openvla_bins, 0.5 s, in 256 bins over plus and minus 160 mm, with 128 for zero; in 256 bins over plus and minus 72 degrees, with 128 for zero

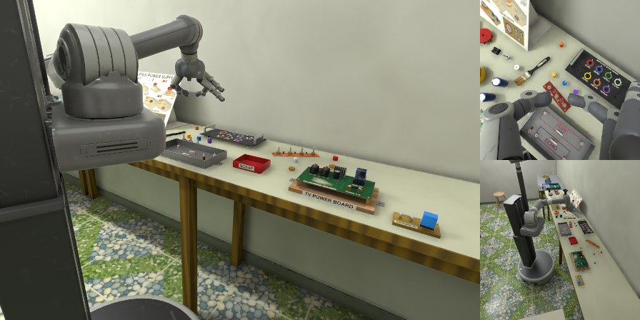R -201 -272 1123, -9 59 80, 100 2 10, 26, tips 0 -26 158, 30 124 158, 0 23 160, -30 125 157. Camera 1171, 5 -93 -36

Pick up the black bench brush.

115 131 140 120 134 135 44 128 128 128 128 128 128 128 128 128 128 128 128
